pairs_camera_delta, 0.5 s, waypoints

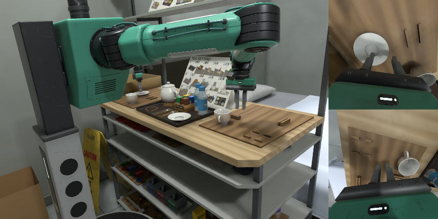R 318 -14 994, 8 95 30, -86 -8 50, 16. L -167 -143 1691, 8 95 31, 10 30 -95, 52. Base. Camera 427, -8 -95 -30

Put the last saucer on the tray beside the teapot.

R: position x=+0 y=+0 z=+0 rotation rx=+0.1 ry=+0.0 rz=+0.0 | L: position x=+3 y=+24 z=+7 | base forward=+0 left=+0 turn_left=+0.0
